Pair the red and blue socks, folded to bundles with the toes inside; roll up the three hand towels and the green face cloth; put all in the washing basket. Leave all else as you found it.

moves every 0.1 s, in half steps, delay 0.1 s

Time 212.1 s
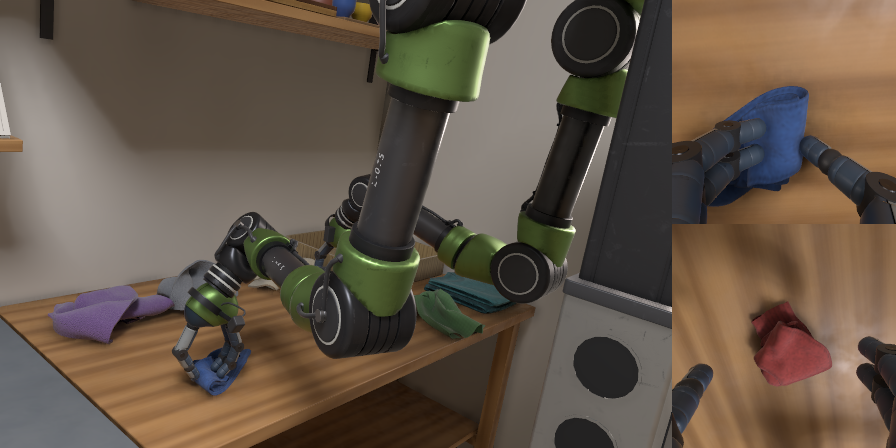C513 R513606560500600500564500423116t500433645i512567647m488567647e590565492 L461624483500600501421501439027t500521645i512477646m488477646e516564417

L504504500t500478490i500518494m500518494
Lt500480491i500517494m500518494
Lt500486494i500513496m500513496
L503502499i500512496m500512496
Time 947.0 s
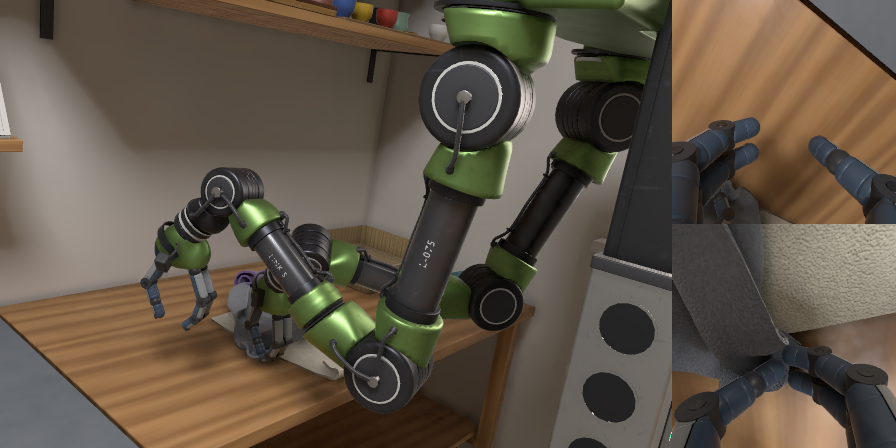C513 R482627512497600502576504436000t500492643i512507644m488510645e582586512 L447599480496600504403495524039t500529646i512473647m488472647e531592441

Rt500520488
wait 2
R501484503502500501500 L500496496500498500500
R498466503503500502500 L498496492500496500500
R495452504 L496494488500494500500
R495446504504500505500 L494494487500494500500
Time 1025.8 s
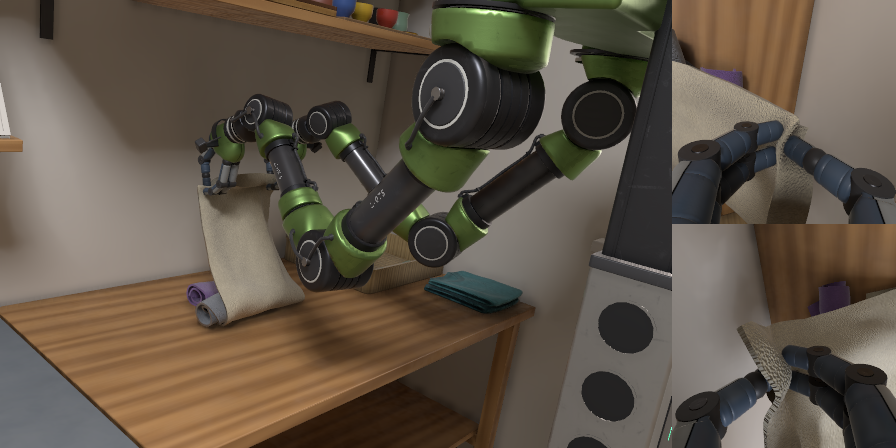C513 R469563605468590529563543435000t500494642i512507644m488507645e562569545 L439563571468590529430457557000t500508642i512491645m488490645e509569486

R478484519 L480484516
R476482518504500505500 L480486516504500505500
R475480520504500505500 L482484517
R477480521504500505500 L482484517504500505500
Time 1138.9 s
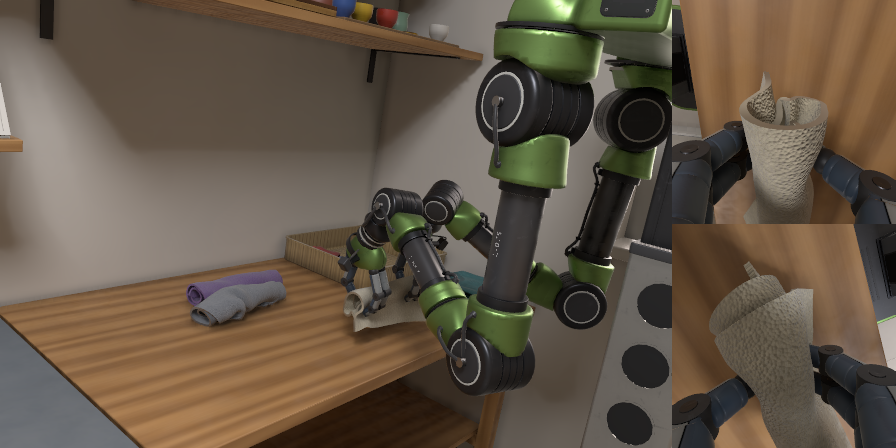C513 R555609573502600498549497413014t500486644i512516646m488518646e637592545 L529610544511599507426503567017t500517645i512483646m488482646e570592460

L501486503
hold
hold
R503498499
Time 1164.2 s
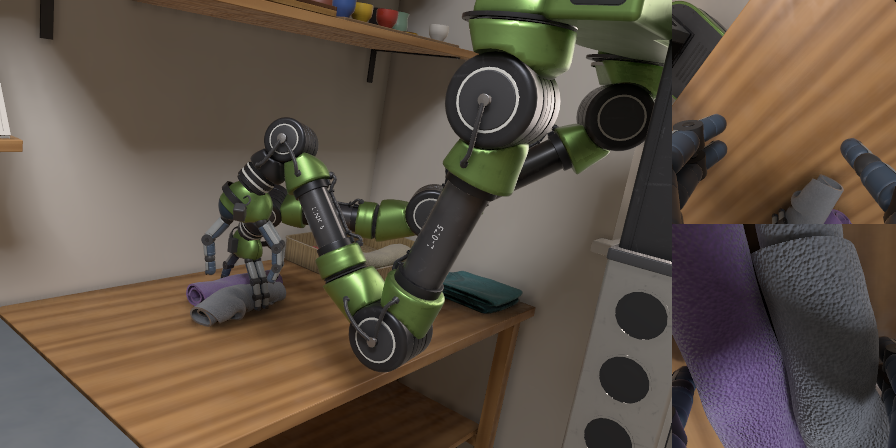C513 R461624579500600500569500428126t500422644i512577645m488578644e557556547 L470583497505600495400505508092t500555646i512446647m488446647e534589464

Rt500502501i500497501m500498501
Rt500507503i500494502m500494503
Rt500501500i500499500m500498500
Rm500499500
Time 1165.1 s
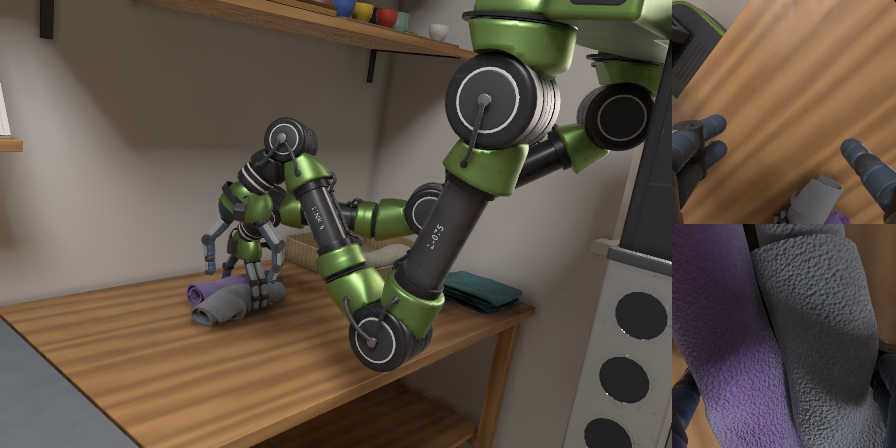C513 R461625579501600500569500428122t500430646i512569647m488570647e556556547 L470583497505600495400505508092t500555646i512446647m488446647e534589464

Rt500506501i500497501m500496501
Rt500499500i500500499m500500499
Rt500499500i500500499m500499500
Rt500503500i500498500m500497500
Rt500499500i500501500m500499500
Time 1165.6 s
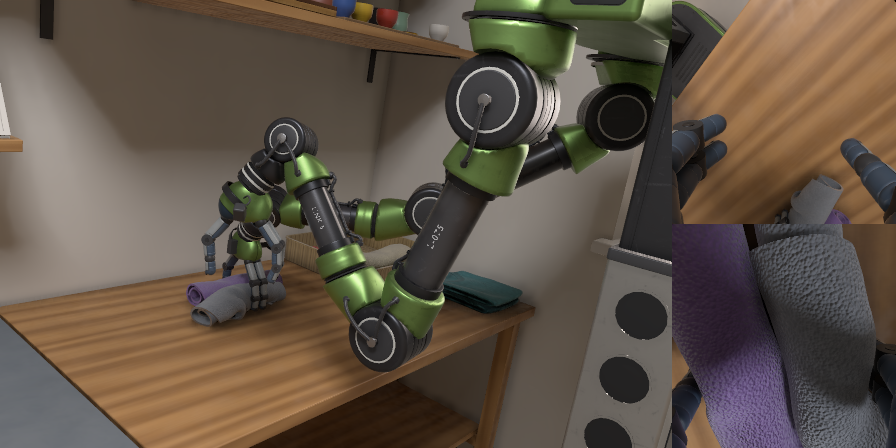C513 R461625579501600500569500428119t500431646i512567647m488568647e556556547 L470583497505600495400505508092t500555646i512446647m488446647e534589464

Rt500503501i500497501m500496501
Rt500500499i500499500m500499500
Rt500503500i500498500m500498500
Rt500505501i500496501m500496501
Rt500499500i500501500m500501500
Rt500502500i500499500m500498500
Rt500500499i500499499
Rt500501500i500500499m500499500
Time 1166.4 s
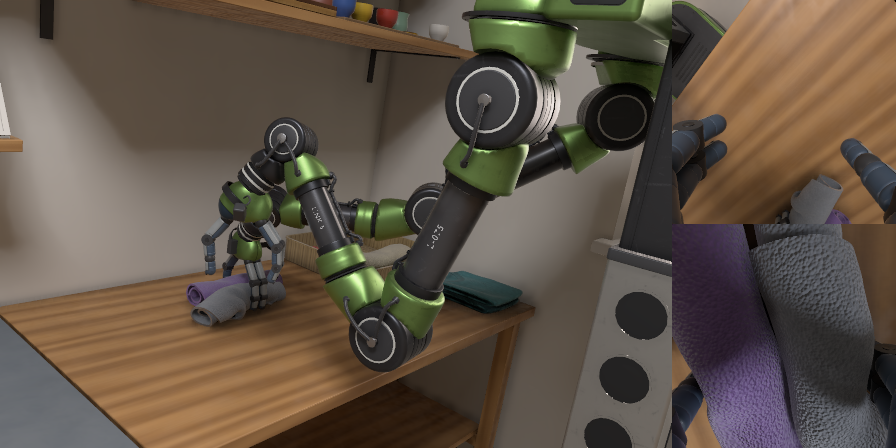C513 R461625579501600500569500428113t500435647i512565648m488565647e557556547 L470583497505600495400505508092t500555646i512446647m488446647e534589464

Rt500505501i500497501m500496501
Rt500501500i500501500m500499500
Rt500503500i500497500m500497500
Rt500506501i500495501m500495501
Rt500500499i500501500m500499500
Rt500503500i500498500m500497500
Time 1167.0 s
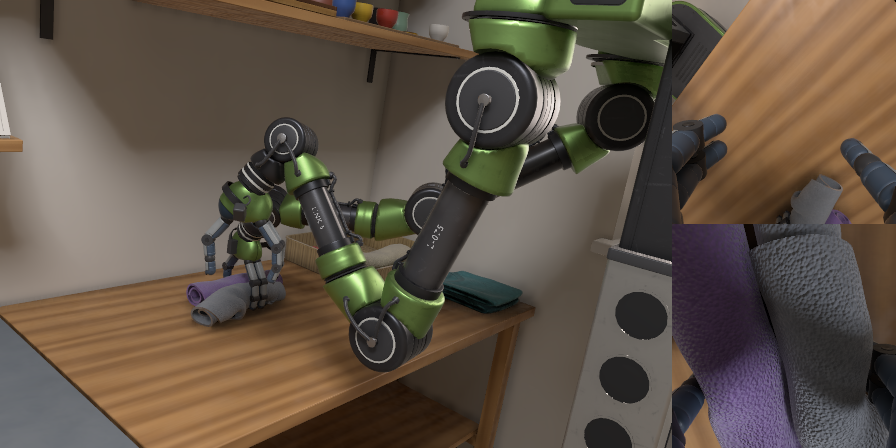C513 R461625579501600500569500428106t500438646i512562647m488562647e556556547 L470583497505600495400505508092t500555646i512446647m488446647e534589464

Rt500497499i500502499m500501499
Rt500503500i500497500m500498500
Rt500499500i500502500m500501500
Rt500504500i500498500m500497500
Rt500501500
Ri500497499m500496500
Rt500499500i500501500m500500499
Rt500503500i500499500m500497500
Rt500501500i500498500m500498500
Rt500502500m500497501
Rt500499499m500499500
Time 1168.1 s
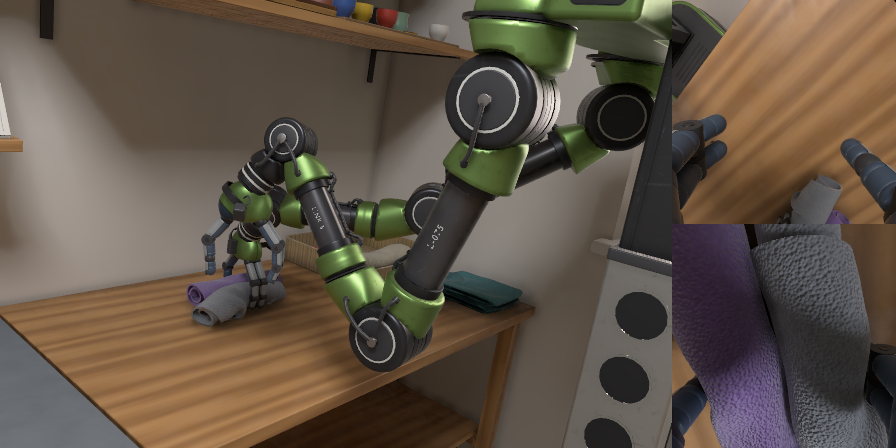C513 R461625579501600500569500428097t500443646i512557647m488557647e556556547 L470583497505600495400505508092t500555646i512446647m488446647e534589464

Rt500501500i500500499m500498500
Rt500505500i500497500m500495500
Rt500501500i500499500m500499500
Rt500505501i500496501m500496501
Rt500503500i500497500m500496500
Rt500502500i500499500m500497500
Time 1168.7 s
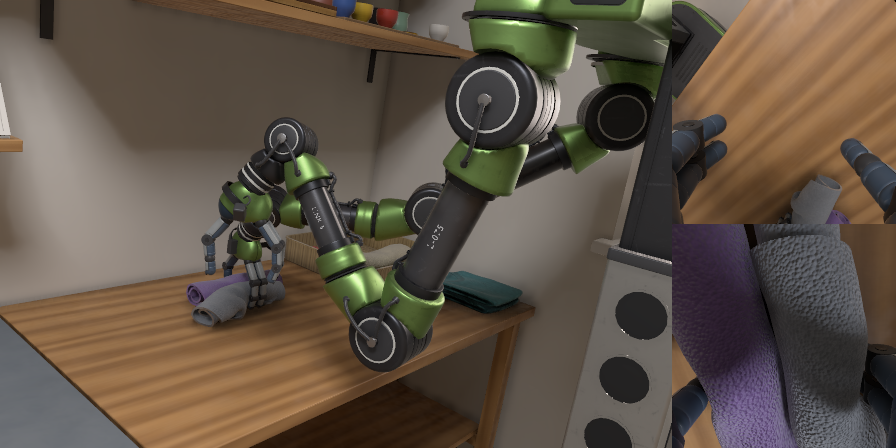C513 R461625579501600500569500428091t500446646i512554647m488555647e556556547 L470583497505600495400505508092t500555646i512446647m488446647e534589464

Rt500505500i500497500m500495500
Rt500500499i500499500m500499500
Rt500504500i500497500m500496500
Rt500502500
Rt500503500i500499500m500498500
Rt500506500i500496500m500495500
Rt500501500i500499500m500499500
Rt500504500i500496500m500495500
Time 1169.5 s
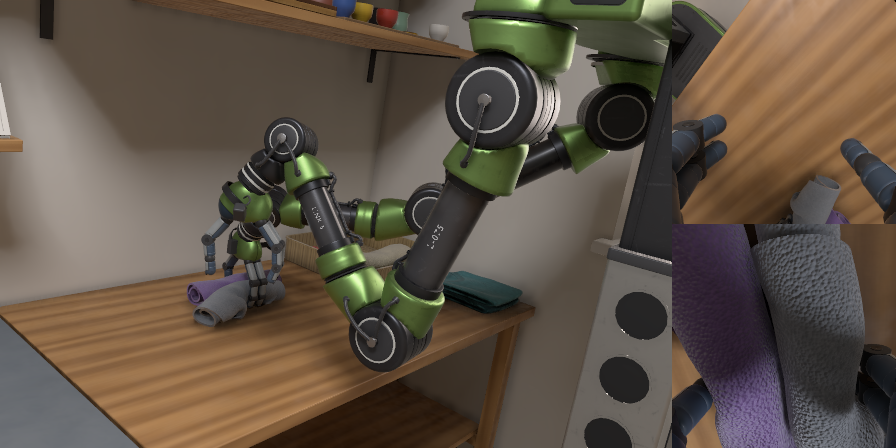C513 R461625579501600500569500428080t500452645i512550647m488549646e556556547 L470583497505600495400505508092t500555646i512446647m488446647e534589464

Rt500501500
Rt500503500i500499500m500498500
Rt500507500i500496500m500495500
Rt500501500i500499500m500498500
Rt500499500i500497500
Rt500497500
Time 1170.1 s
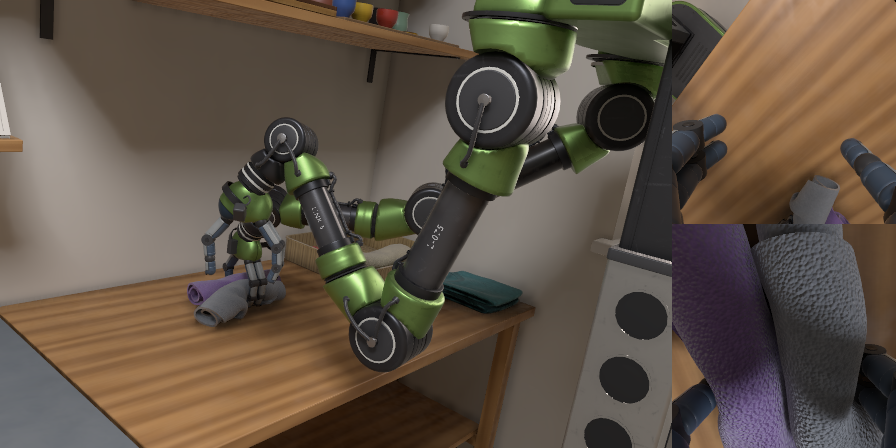C513 R461625579501600500569500428073t500456646i512547647m488546646e556556547 L470583497505600495400505508092t500555646i512446647m488446647e534589464

Rt500498500
Ri500499500
Rm500499501
hold
Rt500501500
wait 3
Rt500501500m500500499
Rt500505500i500497500m500497500
Rt500503500
Rt500505500i500491500m500491500
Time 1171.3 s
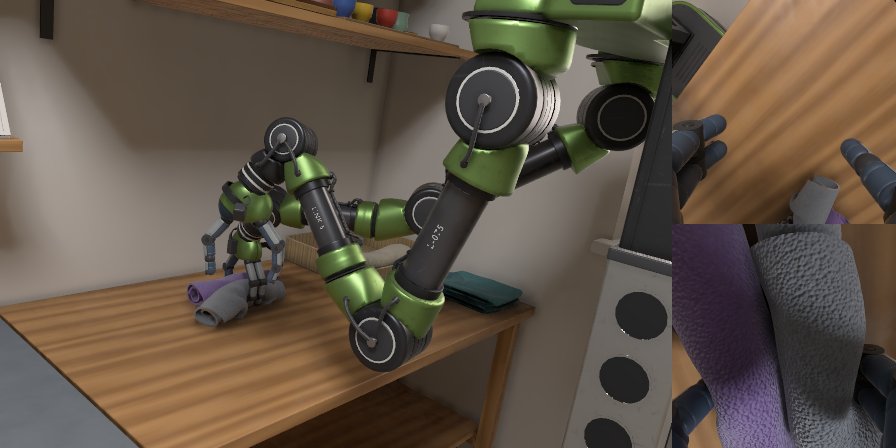C513 R461625579501600500569500428073t500455645i512545647m488545647e556556547 L470583497505600495400505508092t500555646i512446647m488446647e534589464

R504496500499502502500t500505500i500495500m500495500
Rt500509500i500492500m500492500
Rt500505500i500495500m500495500
R503498499t500508500i500491500m500491500
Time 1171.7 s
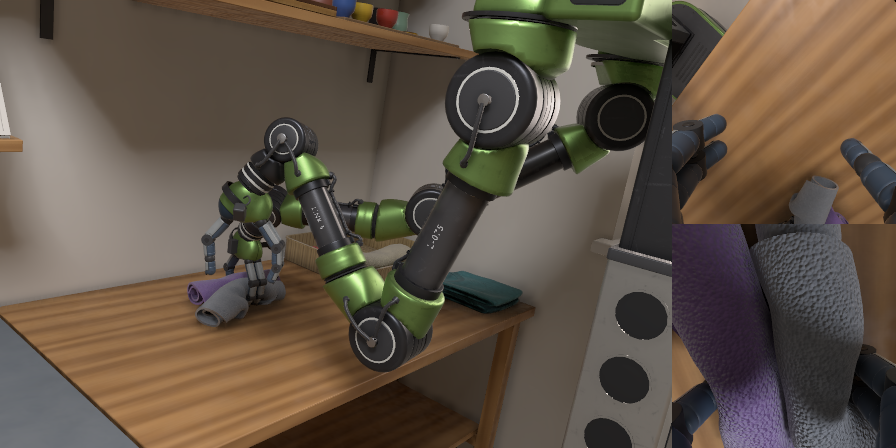C513 R461625579500600500569500428063t500459646i512539647m488540647e557556547 L470583497505600495400505508092t500555646i512446647m488446647e534589464

Rt500505500i500495500m500495500
Rt500505500i500495500m500495500
Rt500505500i500494500m500494500
Rt500505500
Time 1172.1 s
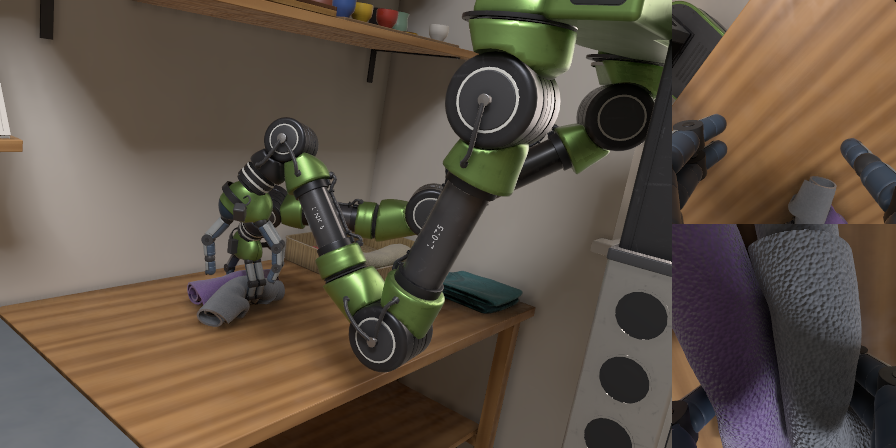C513 R461625579500600500569500427052t500465646i512533647m488534647e557556547 L470583497505600495400505508092t500555646i512446647m488446647e534589464

Rt500503499i500498499m500497499
Rt500507499i500495499m500495499
Rt500502499i500498499m500498499
Rt500505499i500495499m500495499
Rt500506499i500494499m500494499
Rm500494499
R503492499t500501500i500500501m500499500
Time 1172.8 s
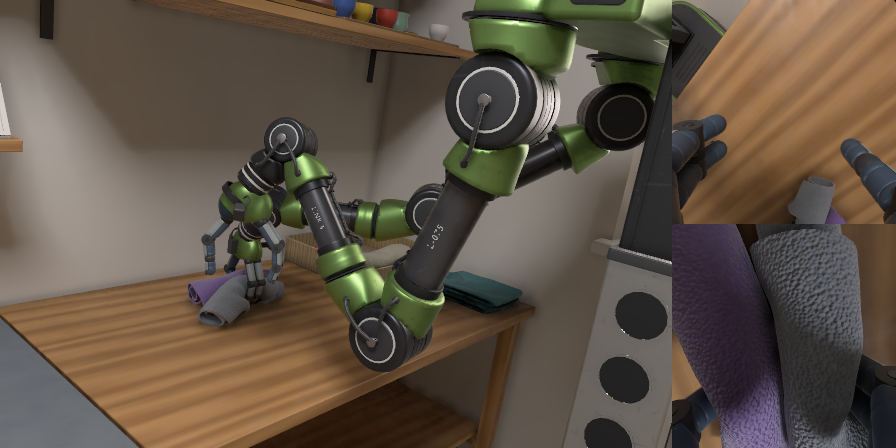C513 R461625579500600500569500428042t500470645i512528646m488530646e557556547 L470583497505600495400505508092t500555646i512446647m488446647e534589464

R504484500
R504476500i500502500
R504470500t500500501m500499500
R504468500500498500500t500501501m500498500 L503498499
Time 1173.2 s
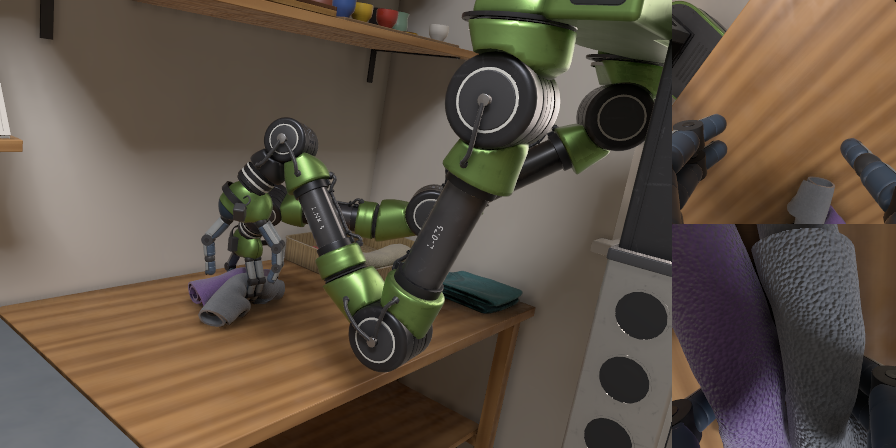C513 R461623579500600500569500428043t500470645i512529647m488530647e557557547 L470583497505600495400505508092t500555646i512446647m488446647e534589464

R506468499i500499500
R507466500t500502500m500497500
R507462500500502500500i500498500
R508458503t500502499
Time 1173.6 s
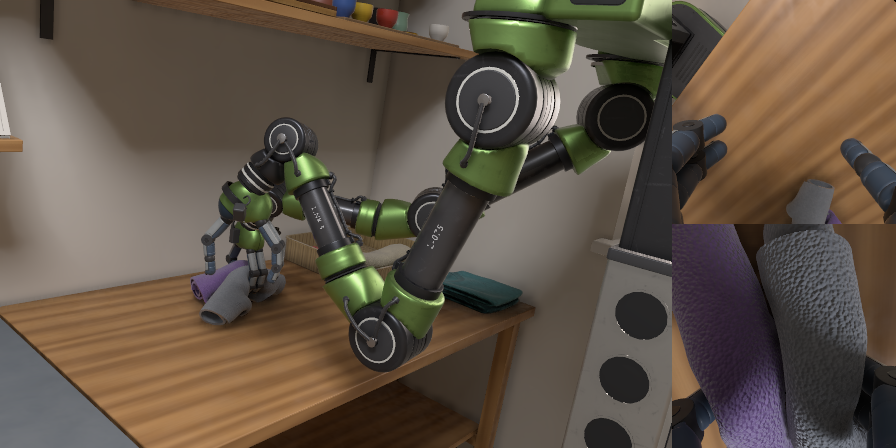C513 R461619579500600500569500428044t500469646i512530647m488530647e558558547 L470583497505600495400505508092t500555646i512446647m488446647e534589464

R508456503t500503499
R511456502500502500500m500497499
R511454502
R511462502i500498499
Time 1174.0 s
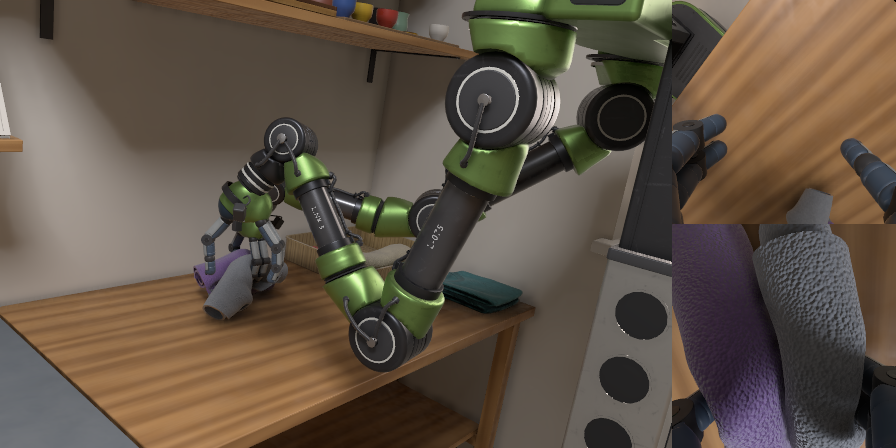C513 R462612580500600500569500427042t500470646i512529647m488529647e559559547 L470583497505600495400505508092t500555646i512446647m488446647e533589464

R506476502
hold
Ri500498500
hold
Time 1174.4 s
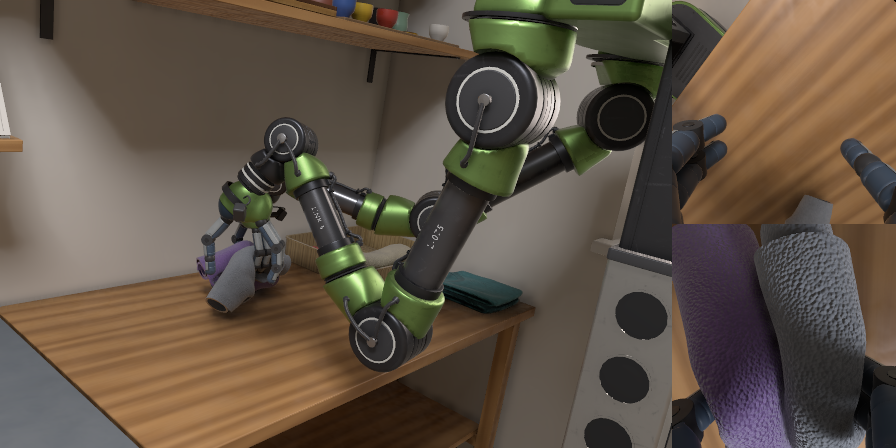C513 R463607580500600500568500427041t500470646i512528646m488528646e560559547 L470583497505600495400505508092t500555646i512446647m488446647e534589464

hold
Rm500499500
Rt500503499i500499500
hold
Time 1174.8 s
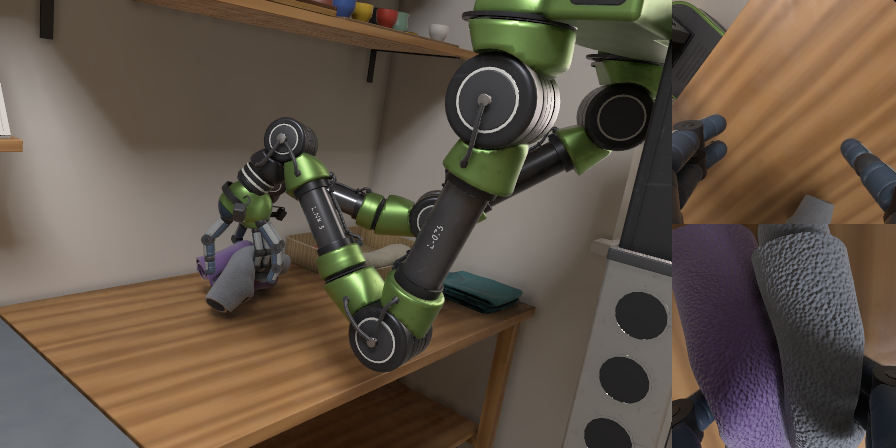C513 R463607580500600500568500427041t500470646i512528646m488528646e559559547 L470583497505600495400505508092t500555646i512446647m488446647e534589464

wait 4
Rt500501500
Rt500504500i500496500m500496500
R503494502t500503500i500497500m500497500
R503492502t500504500i500496500m500496500
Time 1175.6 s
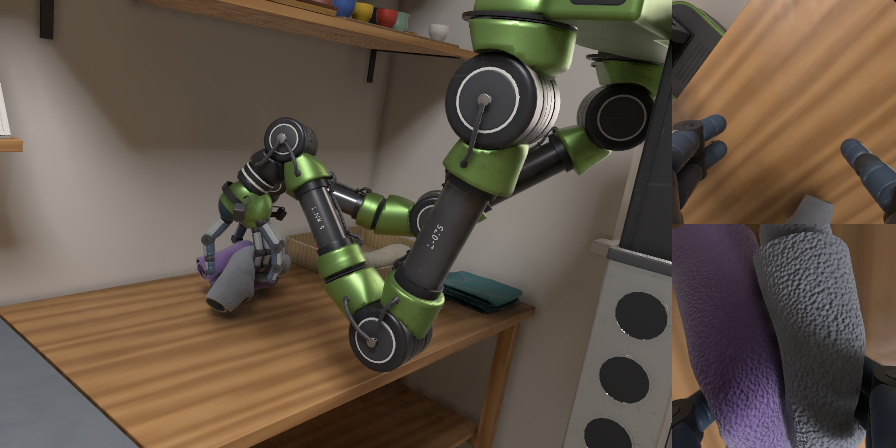C513 R463607580500600500568500427040t500471645i512528647m488528647e559559547 L470583497505600495400505508092t500555646i512446647m488446647e534589464

R503492502t500505500i500495500m500494500
R504492500i500494500
R506490502500502500500t500501500i500494500m500494500
R505486503t500500499i500494499m500493499
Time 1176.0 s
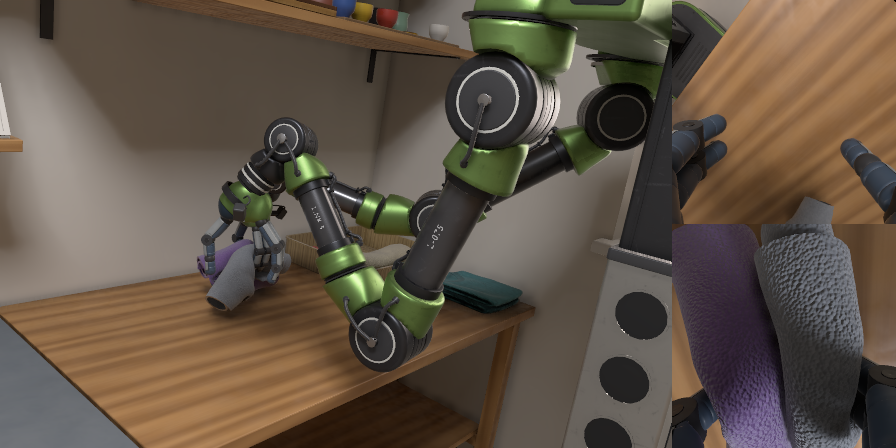C513 R463606580500600500568500427036t500473646i512526647m488526647e559559547 L470583497505600495400505508092t500555646i512446647m488446647e534589464

R508476505i500493499m500492499
R511464509t500504499i500497499m500497499
R514456511t500509498i500496498m500495498
R516452512t500502499i500498499m500497499
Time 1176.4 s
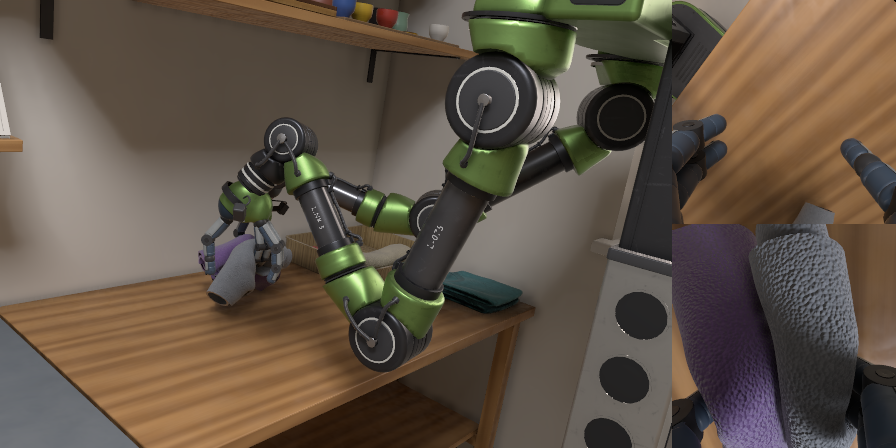C513 R464602581500600500568500426035t500470646i512522647m488522647e560559548 L470583497505600495400505508092t500555646i512446647m488446647e534589464

R514450511t500504499i500495499m500494499
R515450514t500507498i500492498m500491498
R516452515t500509498m500491497
R519456519t500509498i500493498
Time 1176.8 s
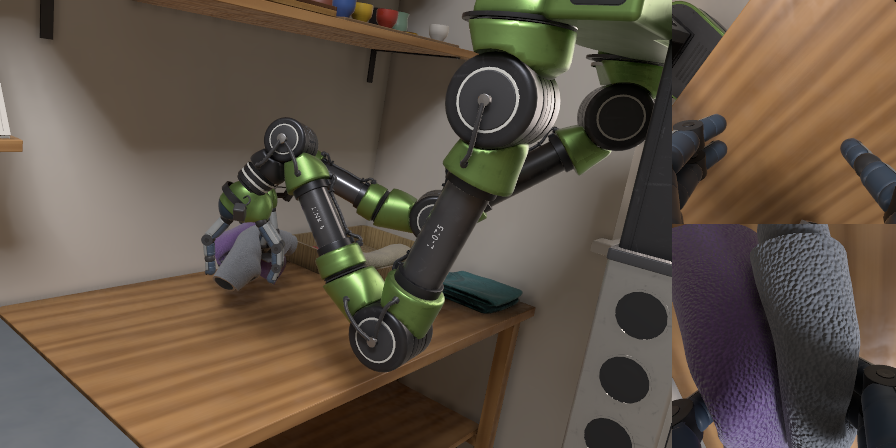C513 R466594583500600500568500427033t500471645i512521646m488521647e560559549 L470583497505600495400505508092t500555646i512446647m488446647e534589464

R522458521500502500500t500499501i500501501m500499500
R522458521t500502500i500498500m500497500
R522458521t500506499i500495499m500494499
R522458521t500510497i500493497m500491497
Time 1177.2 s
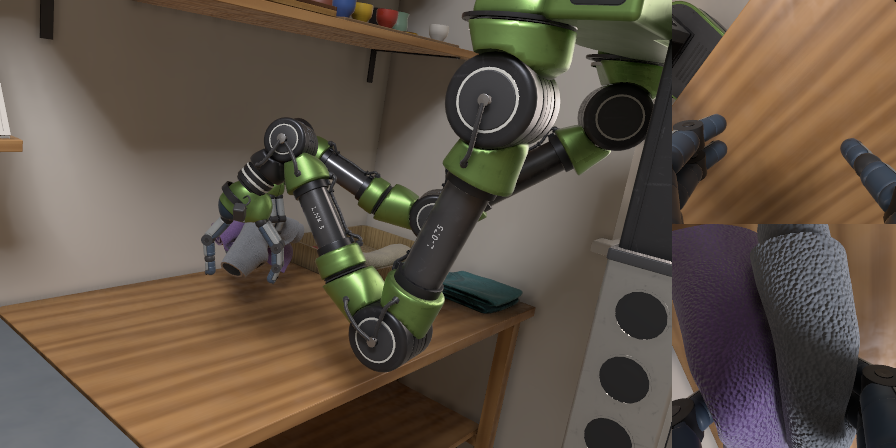C513 R469588586500600500567500426033t500471646i512521647m488521647e560559551 L470583497505600495400505508092t500555646i512446647m488446647e534589464

R522458521500502500500i500493498
R520460520t500499500i500500501m500499500
R515472514t500502500i500499500m500498499
Rt500506499i500495499m500495499
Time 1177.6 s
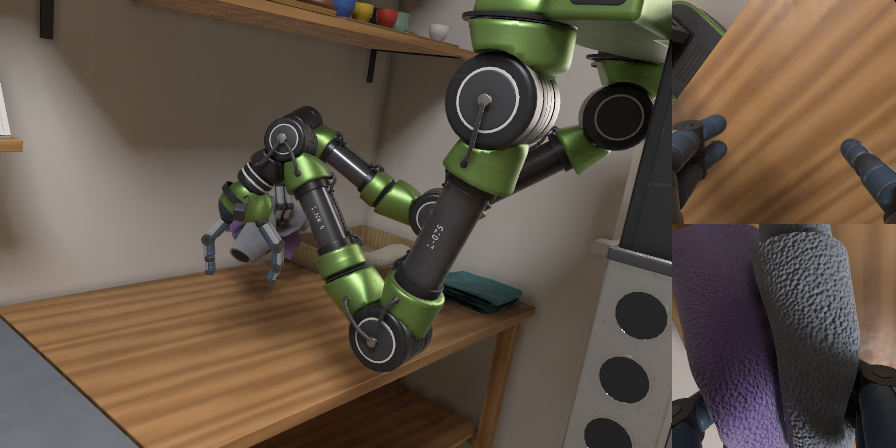C513 R472580590500600500567500426030t500472645i512520646m488519647e560559553 L470583497505600495400505508092t500555646i512446647m488446647e534589464

Rt500511498i500492498m500491498
Rt500510498i500493498
Rm500492498
Rt500501500i500499500m500498499
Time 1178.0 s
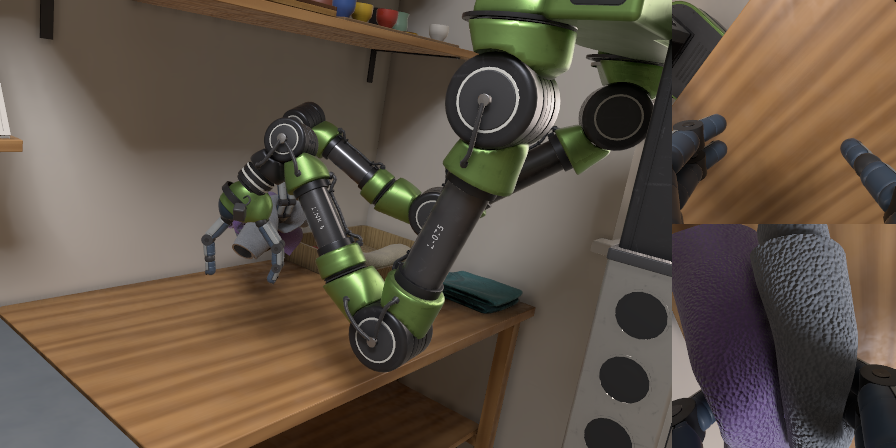C513 R473579591500600500567500426029t500473645i512519647m488519647e560558553 L470583497505600495400505508092t500555646i512446647m488446647e534589464

Rt500504499i500496499m500496499
Rt500508498i500494498m500493498
Rt500510497i500492497m500491497
Ri500492498
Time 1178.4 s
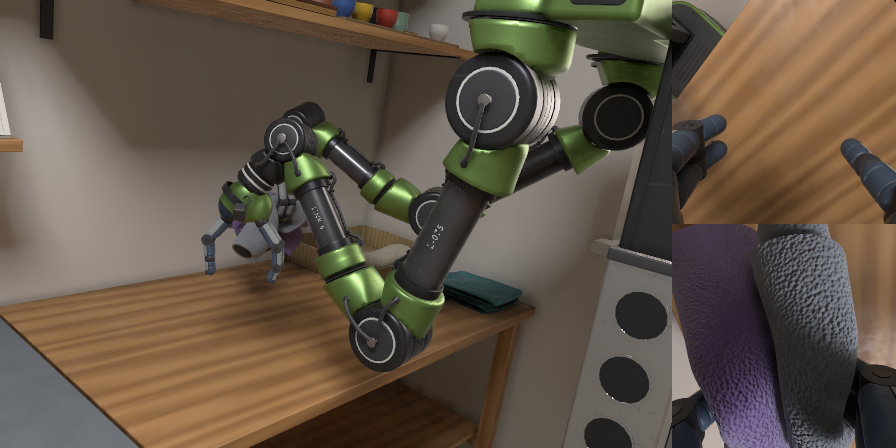C513 R473579591500600500567500426030t500472645i512519647m488519647e560558553 L470583497505600495400505508092t500555646i512446647m488446647e534589464

Rt500509498i500493498
hold
Rm500493498
hold
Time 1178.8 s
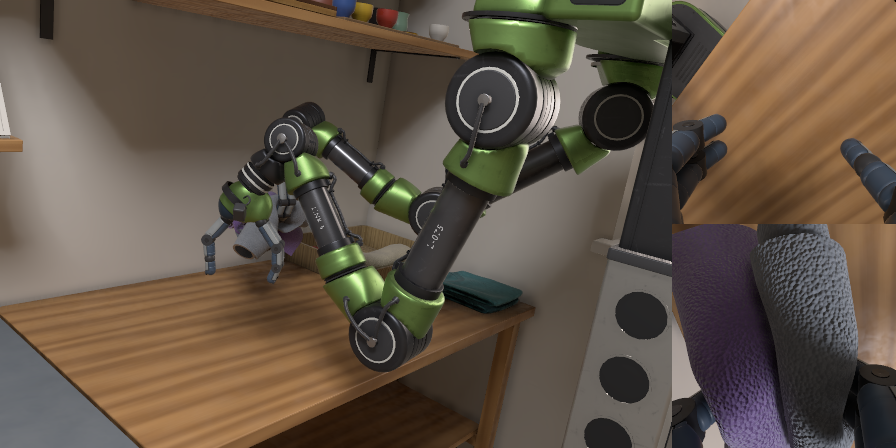C513 R473579591500600500567500426027t500474645i512518646m488518646e560558553 L470583497505600495400505508092t500555646i512446647m488446647e534589464

hold
hold
hold
hold
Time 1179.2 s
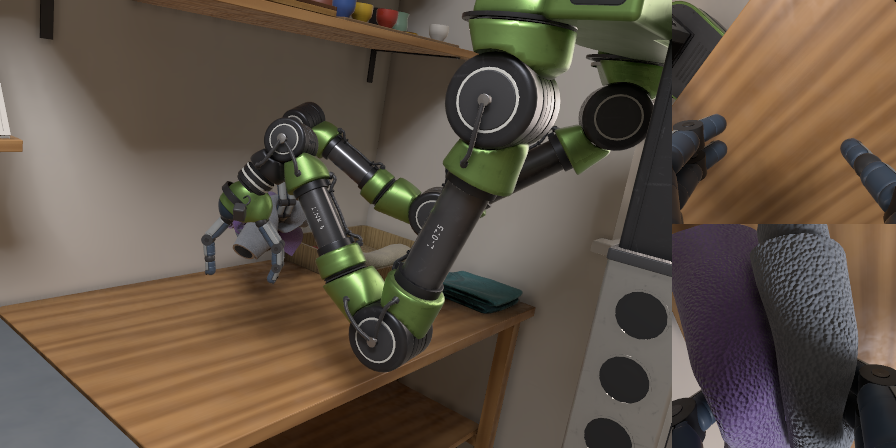C513 R473579591500600500567500426027t500474645i512518646m488518646e560558553 L470583497505600495400505508092t500555646i512446647m488446647e534589464

hold
hold
hold
hold
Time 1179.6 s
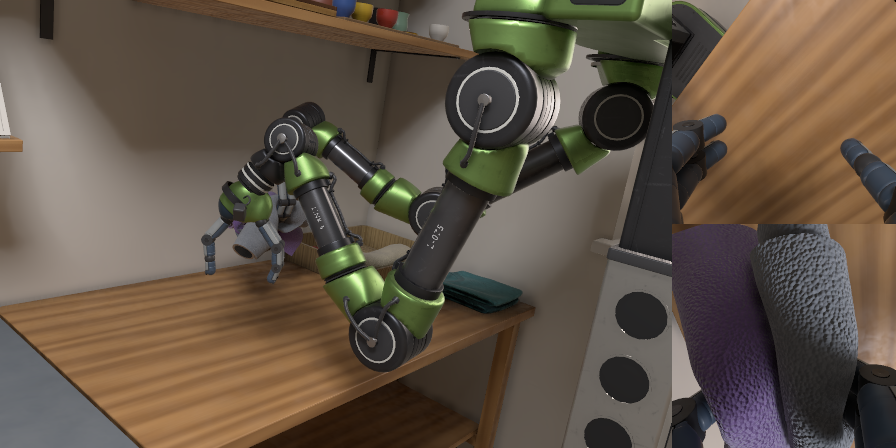C513 R473579591500600500567500426027t500474645i512518646m488518646e560558553 L470583497505600495400505508092t500555646i512446647m488446647e534589464

hold
hold
hold
hold
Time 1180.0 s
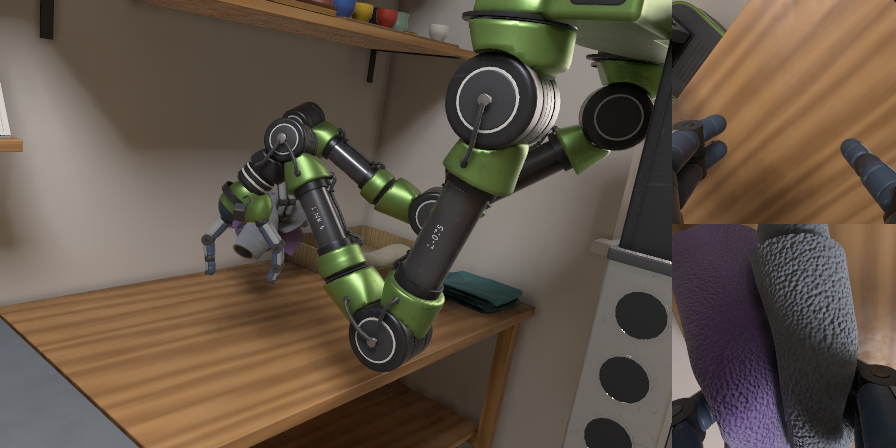C513 R473579591500600500567500426027t500474645i512518646m488518646e560558553 L470583497505600495400505508092t500555646i512446647m488446647e534589464

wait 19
B500499500
B500497500
B500496500
B500495500
B500493500
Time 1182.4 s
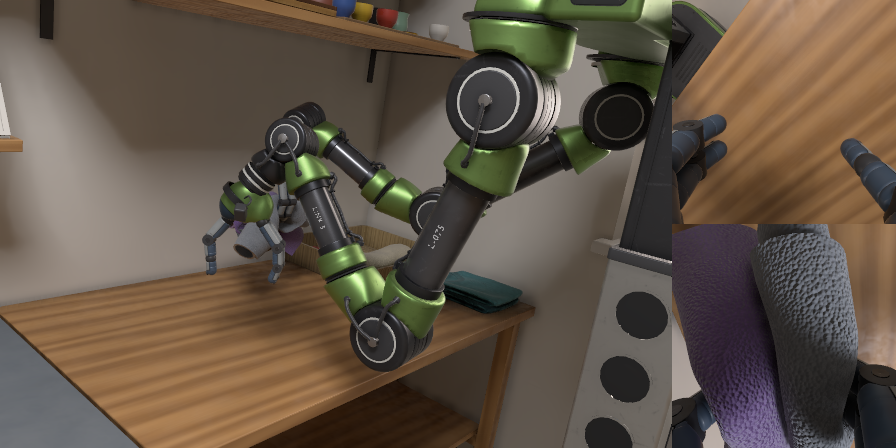C513 R474579592500600500567500426027t500474645i512518646m488518646e561558554 L471583498505600495400505508092t500555646i512446647m488446647e534589465

B500492500
B500492500
B500491500
B500490500
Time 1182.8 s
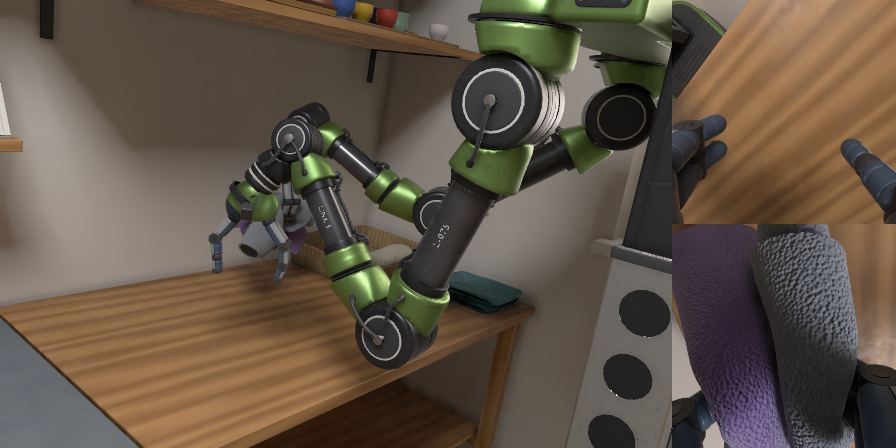C513 R476579594500600500567500426027t500474645i512518646m488518646e563558556 L473583500505600495400505508092t500555646i512446647m488446647e536589467

B500490500
B500490500
B500490500
B500490500
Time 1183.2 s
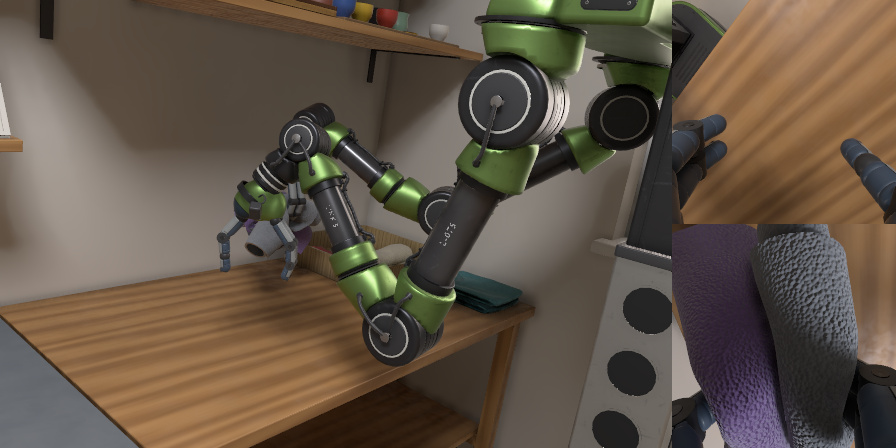C513 R479579597500600500567500426027t500474645i512518646m488518646e566558560 L476583503505600495400505508092t500555646i512446647m488446647e539589471

B500490500
B500491500
B500492500
B500493500
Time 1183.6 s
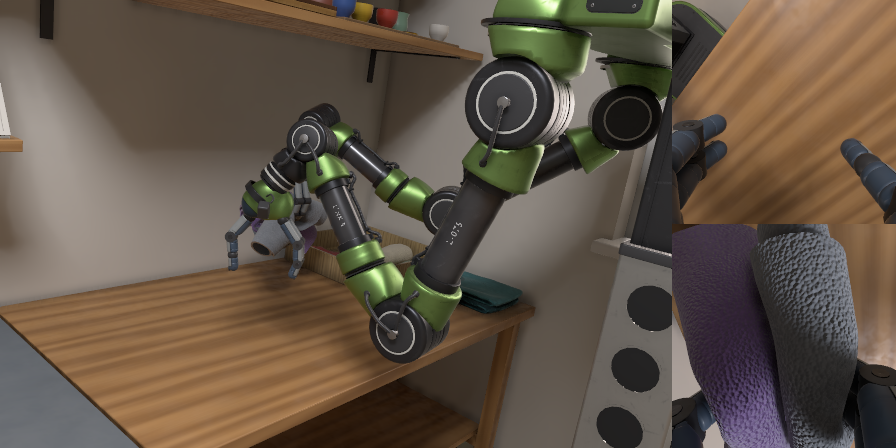C513 R482579601500600500567500426027t500474645i512518646m488518646e569558563 L479583507505600495400505508092t500555646i512446647m488446647e542589474

B500494500
B500495500
B500497500
B500498500
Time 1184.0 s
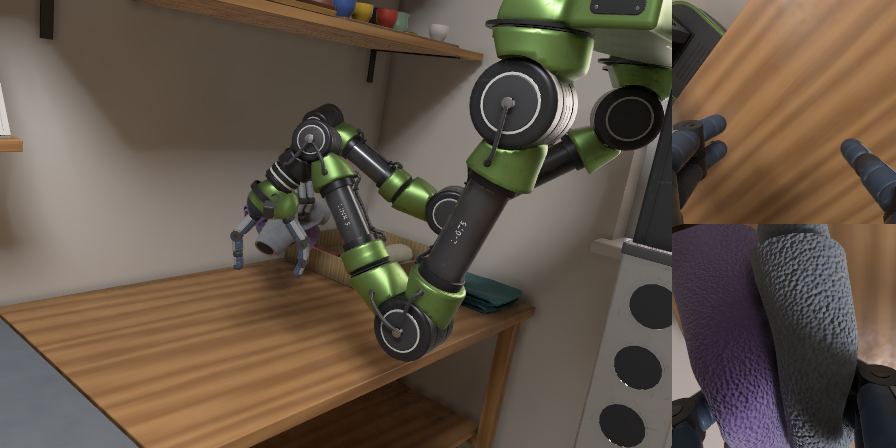C513 R484579603500600500567500426027t500474645i512518646m488518646e571558565 L480583509505600495400505508092t500555646i512446647m488446647e544589476

hold
B500499500
B500498500
B500496500
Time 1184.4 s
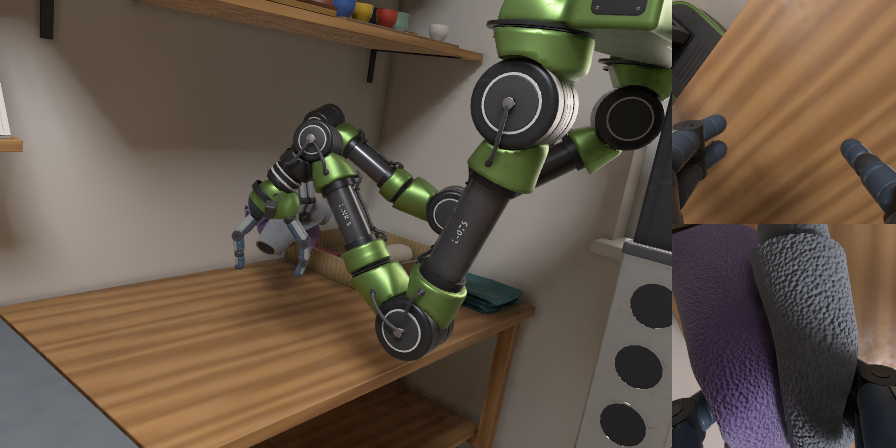C513 R484579603500600500567500426027t500474645i512518646m488518646e571558565 L481583509505600495400505508092t500555646i512446647m488446647e544589476

B500495500
B500494500
B500493500
B500492500
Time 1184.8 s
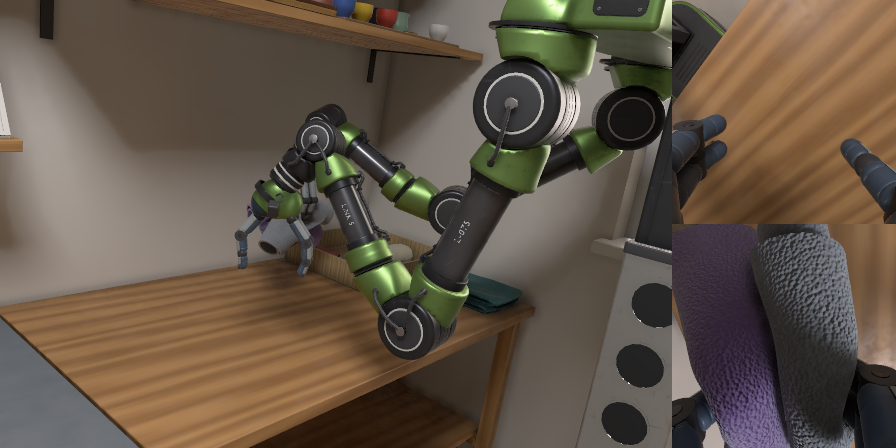C513 R486579605500600500567500426027t500474645i512518646m488518646e573558567 L482583511505600495400505508092t500555646i512446647m488446647e546589478

B500491500
B499490500
B499490500
B500490500
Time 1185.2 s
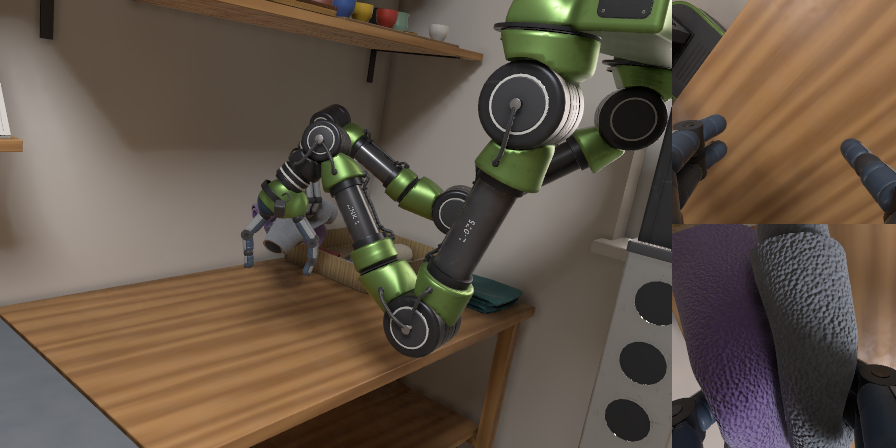C513 R488579607500600500567500426027t500474645i512518646m488518646e575558570 L485583513505600495400505508092t500555646i512446647m488446647e549589481

B500490501
B500490501
B500490500
B500490499
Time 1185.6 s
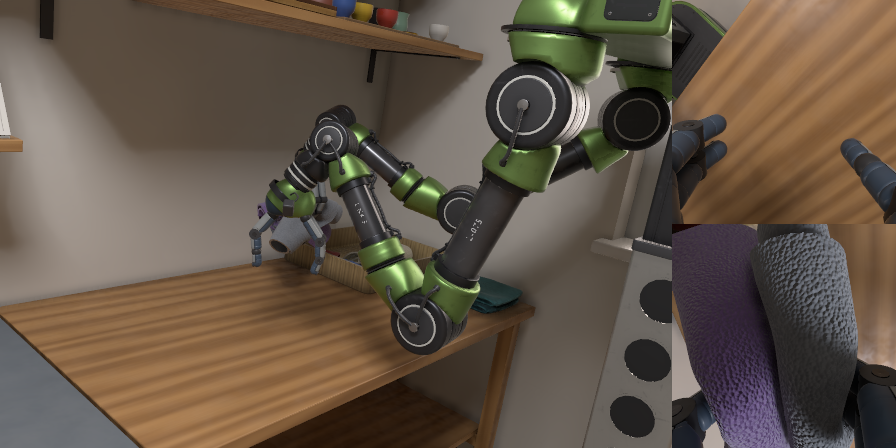C513 R491579610500600500567500426027t500474645i512518646m488518646e578558573 L488583516505600495400505508092t500555646i512446647m488446647e552589484

B500491500
B500493500
B500494500
B500495500
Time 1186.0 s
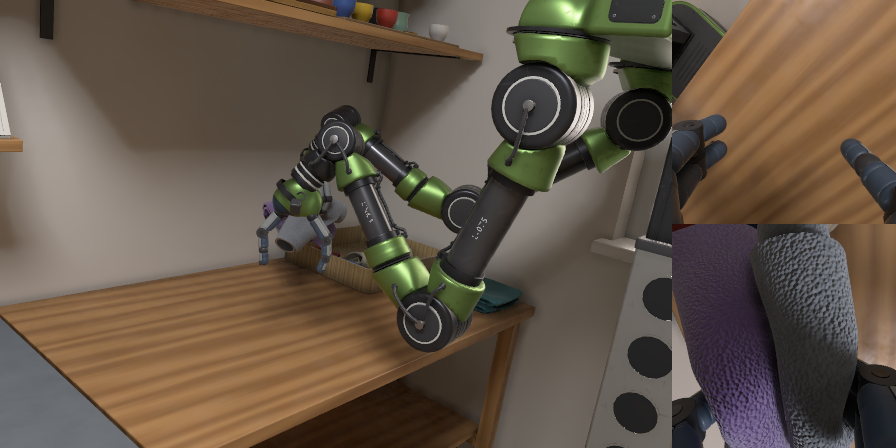C513 R494579614500600500567500426027t500474645i512518646m488518646e581558576 L491583520505600495400505508092t500555646i512446647m488446647e554589487

B500496500
B500497500
hold
hold
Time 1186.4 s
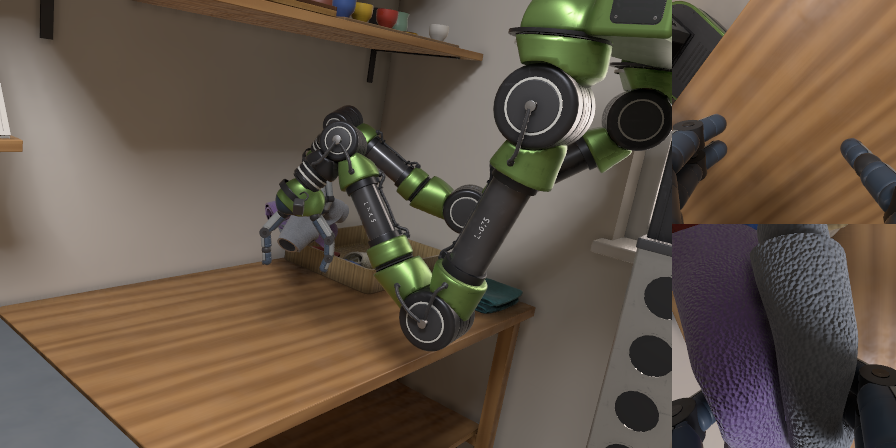C513 R495579615500600500567500426027t500474645i512518646m488518646e582558577 L492583521505600495400505508092t500555646i512446647m488446647e555589488

B500499500
B500497500
B500495500
B500493500
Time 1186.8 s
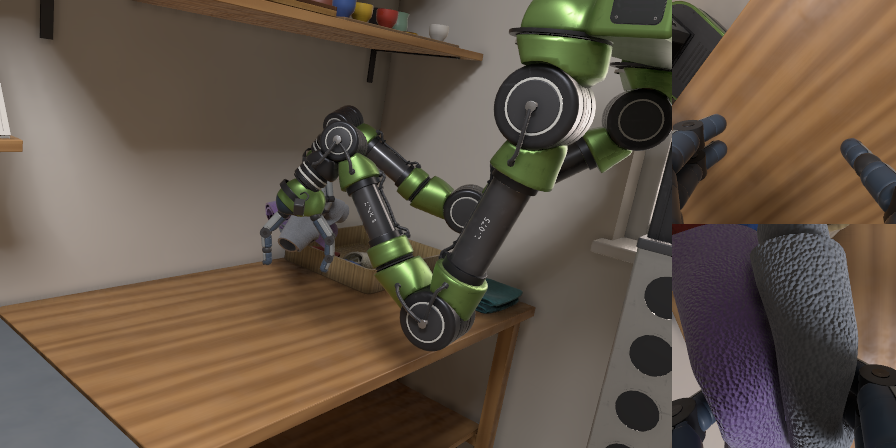C513 R495579615500600500567500426027t500474645i512518646m488518646e583558577 L492583521505600495400505508092t500555646i512446647m488446647e556589489

B500492500
B500491500
B500491500
B500491500
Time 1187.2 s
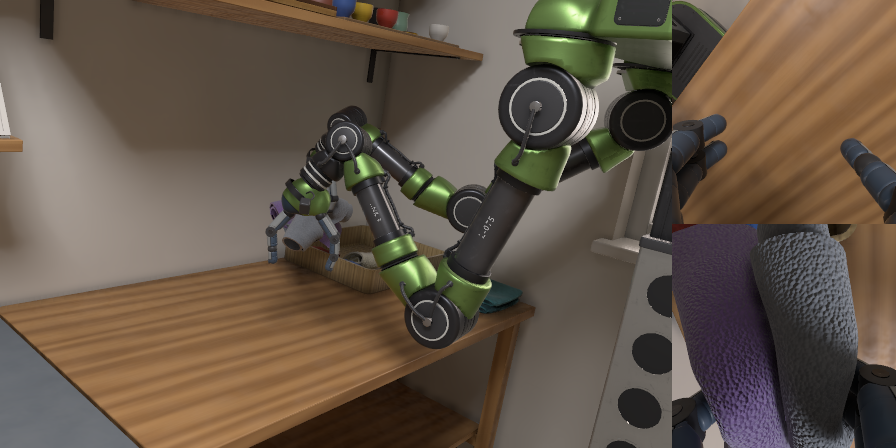C513 R498579618500600500567500426027t500474645i512518646m488518646e585558580 L495583524505600495400505508092t500555646i512446647m488446647e558589491

B500490500
B500490500
B500490500
B500490500
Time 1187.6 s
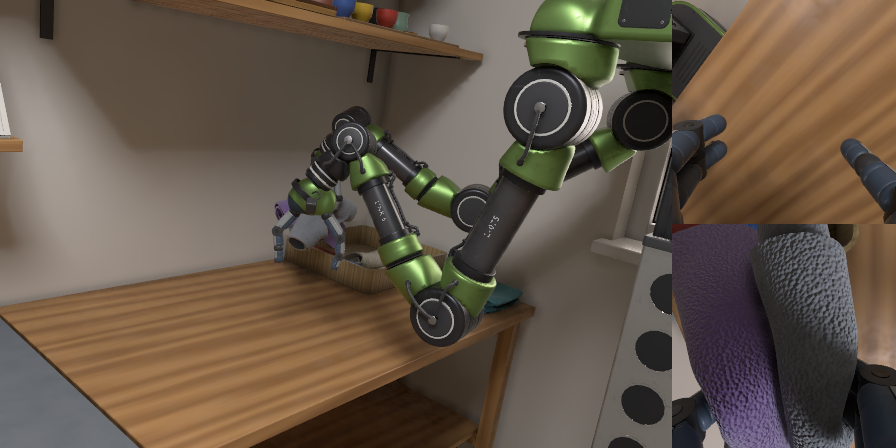C513 R500579621500600500567500426027t500474645i512518646m488518646e588558583 L497583527505600495400505508092t500555646i512446647m488446647e561589494

B500491500
B500492500
B500493500
B500494500
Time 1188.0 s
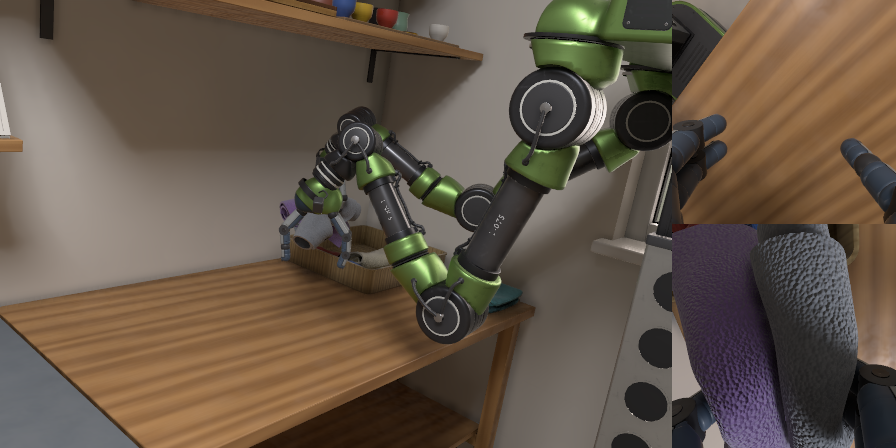C513 R503579624500600500567500426027t500474645i512518646m488518646e590558586 L500583530505600495400505508092t500555646i512446647m488446647e564589497

B500496500
B500497500
hold
hold
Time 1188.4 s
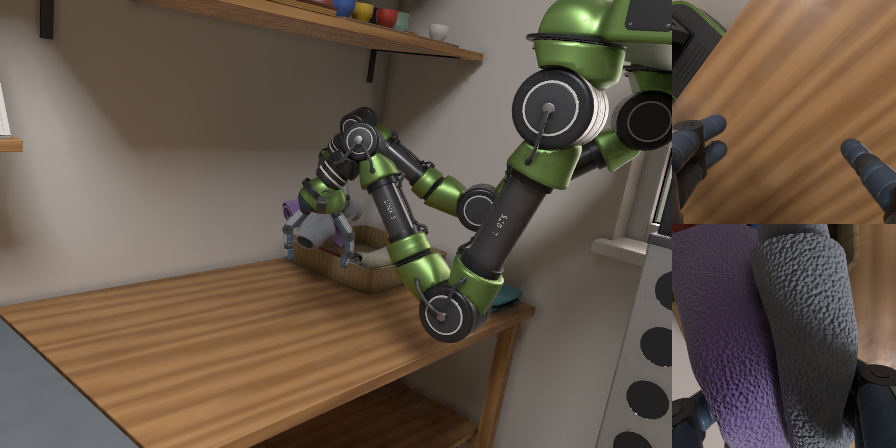C513 R505579626500600500567500426027t500474645i512518646m488518646e592558588 L502583531505600495400505508092t500555646i512446647m488446647e565589499

hold
hold
R512498529
R521500556502504501500
